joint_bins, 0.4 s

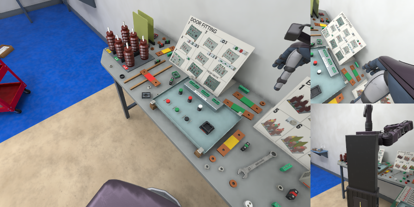R joints 117 35 -105 104 83 -68 66, 530 -60 422, -8 5 -100, 99 12 -7, 81, tips 13 -10 103, 18 89 104, 3 90 105, -11 90 102, -24 88 86. Torso joints 808. Base. Head 34 54. Camera 111 39 699, 48 33 -81, 56 -83 0

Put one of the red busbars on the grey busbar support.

70 166 174 148 135 140 71 255 128 128 128 128 128 128 128 128 128 128 128 128 128 128 128 128 128 128 128 128 128
